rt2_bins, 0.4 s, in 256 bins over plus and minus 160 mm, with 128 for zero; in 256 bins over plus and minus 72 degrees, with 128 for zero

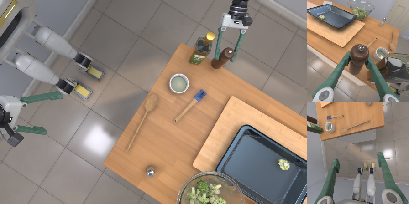R 411 -140 315, 32 27 -91, 5 -96 -27, 124. L 817 403 154, 35 -74 -58, -91 -42 -1, 44. Camera 706 25 1019, -4 7 -100, 84 54 0

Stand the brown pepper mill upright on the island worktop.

0 128 128 128 128 128 128 0 139 115 142 128 128 128 184
